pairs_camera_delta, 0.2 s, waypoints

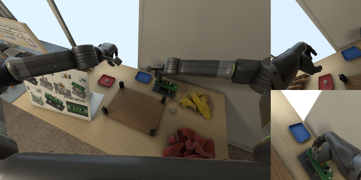R 147 -76 690, 0 57 82, -3 -82 57, 19, tips 13 30 124, 24 62 125, 6 65 125, -9 41 58, -21 41 52. L -110 -161 563, 8 23 97, -24 95 -21, 26, tips 15 -18 125, 15 -75 126, 6 -43 74, -10 -40 66, -21 -39 60. Base. Head 2 55. Camera 626, 0 -56 -83

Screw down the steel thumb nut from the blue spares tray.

R: position x=+0 y=-1 z=+1 rotation rx=+0.2 ry=+16.0 rz=+23.4 grip=-15 thumb thumb_x=+2 thumb_y=+10 thumb_z=-2 index index_x=-2 index_y=-4 index_z=-1 middle middle_x=+0 middle_y=-3 middle_z=-1 ring ring_x=-1 ring_y=+1 ring_z=-1 little little_x=+0 little_y=+0 little_z=+0 | L: position x=+0 y=+0 z=+0 grip=+1 thumb thumb_x=+0 thumb_y=+0 thumb_z=+0 middle middle_x=+0 middle_y=+0 middle_z=-1 ring ring_x=+0 ring_y=+0 ring_z=-1 little little_x=+0 little_y=+0 little_z=+0
